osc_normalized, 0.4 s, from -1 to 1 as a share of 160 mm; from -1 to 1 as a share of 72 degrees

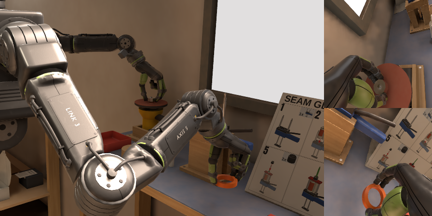R 456 -385 83, 0 -1 -100, 99 -11 0, 50, tips 15 12 125, 24 76 125, 6 77 126, -10 43 56, -22 42 51. L 598 153 164, 1 0 -100, -66 75 0, 27, tips 15 -26 125, 23 -67 125, 6 -67 125, -10 -40 65, -21 -39 59. Base. Camera -193 -981 465, 58 78 -24, 81 -59 4

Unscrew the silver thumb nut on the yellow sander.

[0.000, 0.002, 0.001, 0.000, 0.000, 0.000, 0.27, 0.000, 0.000, 0.000, 0.000, 0.000, 0.000, 0.000, 0.000, 0.000, 0.000, 0.000, 0.000, 0.000, 0.000, 0.000, 0.000, 0.004, -0.002, -0.001, -0.001, 0.363, 0.83, 0.000, -0.053, -0.013, -0.002, 0.042, -0.006, 0.002, 0.037, -0.004, 0.000, 0.000, -0.012, 0.003, 0.000, -0.016, 0.000, 0.000, 0.000]
